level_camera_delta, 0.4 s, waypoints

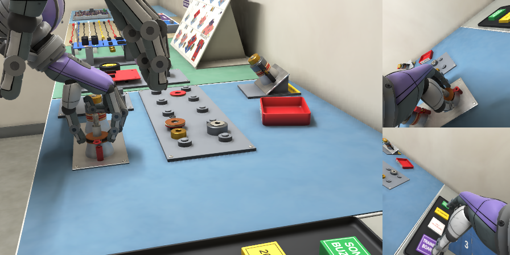R -95 92 381, 0 100 0, 97 0 22, 96, tips 15 -12 123, 21 106 124, 4 106 125, -13 107 122. L -170 270 723, 0 100 0, -98 0 -21, 33, tips 15 -23 125, 24 -70 126, 6 -71 126, -10 -40 66. Base. Camera 302, -1 34 94, 100 4 0

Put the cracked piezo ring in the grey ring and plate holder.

R500500500 L500493500500500500483t501489498i499507498m500507498r500500495 B500500500
